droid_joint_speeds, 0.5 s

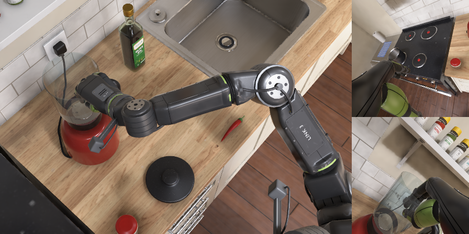R joints -38 139 38 76 -114 66 -102, 628 -477 337, 30 -33 -89, 62 -64 45, 0, tips 16 38 124, 21 53 125, 5 50 124, -13 52 122, -28 66 109. L joints 144 7 -81 81 105 -103 77, 359 -51 446, 0 0 -100, -100 0 0, 96, tips 15 12 123, 21 -106 124, 4 -106 125, -13 -107 122, -28 -104 102. Torso joints 428. Camera 458 67 1287, -4 -45 -89, -100 7 1

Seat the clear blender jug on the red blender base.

[-0.01, -0.01, -0.02, 0.03, -0.02, -0.01, 0.04, 1.00, -0.002, 0.000, 0.000, 0.000, 0.000, 0.000, 0.001, 0.002, 0.001, 0.000, 0.000, 0.000, 0.000, 0.000, 0.000, 0.00, 0.00, 0.00, 0.00, 0.00, 0.00, 0.00, 0.00, 0.000, 0.000, 0.000, 0.000, 0.000, 0.000, 0.000, 0.000, 0.000, 0.000, 0.000, 0.000, 0.000, 0.000, 0.000, 0.000]
